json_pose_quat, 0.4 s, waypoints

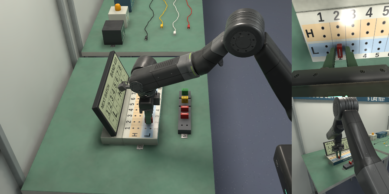R 632 -196 56, 0 0 -100, -5 -100 0, 24. Base. Camera 544 747 947, 7 -77 -64, -100 -4 -7
{"arm": {"position": [0.632, -0.196, 0.056], "rotation": [0.000, 1.000, -0.025, -0.001], "gripper": 0.024}, "base": [0.000, 0.000, 0.000]}

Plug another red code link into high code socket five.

{"arm": {"position": [0.630, -0.195, 0.068], "rotation": [0.001, 1.000, -0.023, -0.001]}}
